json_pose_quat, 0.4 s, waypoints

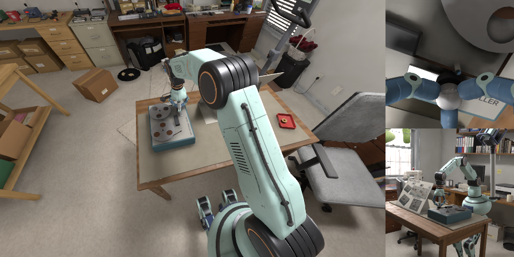R 583 137 104, 1 0 -100, 99 -14 1, 19, tips 0 -19 131, 16 8 131, -14 8 131. Base. Camera 45 192 665, 55 -14 -82, -24 -97 0
{"arm": {"position": [0.583, 0.137, 0.104], "rotation": [0.001, 0.754, 0.657, 0.004], "gripper": 0.019, "thumb": [0.000, -0.019, 0.131], "index": [0.016, 0.008, 0.131], "middle": [-0.014, 0.008, 0.131]}, "base": [0.000, 0.000, 0.000]}

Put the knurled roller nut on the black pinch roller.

{"arm": {"position": [0.582, 0.137, 0.104], "rotation": [-0.001, 0.973, 0.233, 0.005], "gripper": 0.005, "thumb": [0.000, -0.012, 0.128], "index": [0.007, 0.003, 0.126], "middle": [-0.008, 0.002, 0.126]}}
